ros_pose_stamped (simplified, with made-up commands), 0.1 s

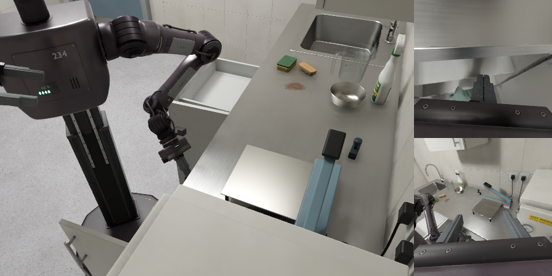R 372 -4 1408, 13 93 -34, 99 -16 -5, 76. L 238 318 854, 67 25 -70, 49 -86 16, 0. Camera 1027 155 1788, -69 22 -69, 34 94 -4
right_pose: {position: {x: 0.3723, y: -0.0039, z: 1.4081}, orientation: {x: -0.631, y: -0.520, z: -0.425, w: 0.389}}
right_gripper: {position: 0.0756}
left_pose: {position: {x: 0.2382, y: 0.3184, z: 0.8536}, orientation: {x: -0.883, y: -0.265, z: -0.387, w: 0.024}}
left_gripper: {position: 0.0000}

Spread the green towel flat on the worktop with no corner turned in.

right_pose: {position: {x: 0.3719, y: -0.0030, z: 1.4085}, orientation: {x: -0.630, y: -0.520, z: -0.425, w: 0.389}}
right_gripper: {position: 0.0356}
left_pose: {position: {x: 0.2691, y: 0.2817, z: 0.8798}, orientation: {x: -0.891, y: -0.218, z: -0.396, w: -0.042}}
left_gripper: {position: 0.0001}
